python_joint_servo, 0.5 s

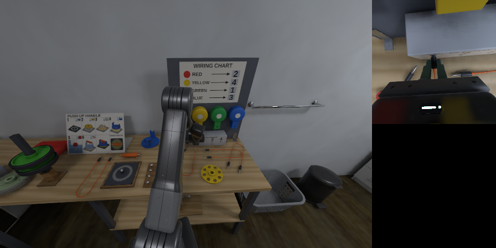R joints 30 48 80 16 24 -27, 592 -348 850, 47 -13 -87, -29 -96 0, 14. Torso joints 420. Base. Camera -84 -32 1484, 80 -29 -53, -34 -94 0
arm.servo_j([0.520, 0.846, 1.397, 0.287, 0.417, -0.464])
arm.gripper.move(0.014)
torso.move(0.420)
base.move(0.000, 0.000, 0.000)

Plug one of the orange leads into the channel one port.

arm.servo_j([0.522, 0.841, 1.408, 0.303, 0.401, -0.481])
arm.gripper.move(0.031)
